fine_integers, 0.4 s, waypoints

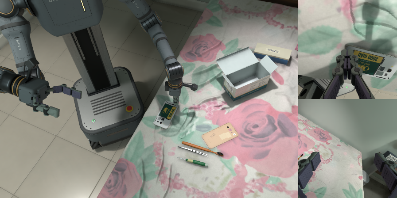R 634 -59 560, 63 76 -13, 71 -50 50, 106. L 404 334 37, 0 0 -100, 88 -48 0, 0. Camera 1153 73 1204, -57 10 -82, 32 94 -11
63421,-5911,56002,-16808,-14185,-19052,10596,40442,33383,3734,-26961,-16083,8,0

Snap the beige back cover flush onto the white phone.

63410,-5916,55991,-16809,-14182,-19050,10597,39417,32366,3624,-14868,-27656,38,124
